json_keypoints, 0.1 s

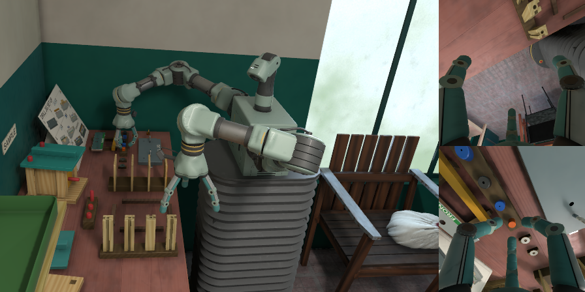R 523 -388 55, 0 0 -100, -48 88 0, 39, tips 0 -27 147, 24 14 147, -24 14 147. L 339 419 288, 0 0 -100, 0 -100 0, 142, tips 0 82 147, 71 -41 147, -71 -41 147. Base. Camera 502 1395 946, -21 -87 -44, -98 18 10
{"right": {"points": [523.2, -387.6, 175.5, 537.3, -413.5, 55.5, 509.2, -361.8, 55.4], "thumb": [0.0, -27.1, 146.6], "index": [23.9, 13.9, 146.8], "middle": [-23.9, 13.9, 146.8]}, "left": {"points": [339.6, 419.4, 408.3, 339.4, 338.2, 288.4, 339.3, 500.3, 288.2], "thumb": [0.0, 82.0, 146.6], "index": [71.1, -41.1, 146.5], "middle": [-71.1, -41.1, 146.5]}, "base": [0.0, 0.0, 0.000]}

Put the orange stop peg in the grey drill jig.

{"right": {"points": [521.5, -386.3, 164.2, 535.6, -413.2, 44.3, 507.1, -360.9, 44.1], "thumb": [0.0, -27.2, 146.7], "index": [24.3, 14.0, 146.9], "middle": [-24.2, 14.0, 146.9]}, "left": {"points": [339.5, 419.4, 408.2, 339.4, 338.3, 288.3, 339.3, 500.4, 288.2]}, "base": [0.0, 0.1, 0.000]}
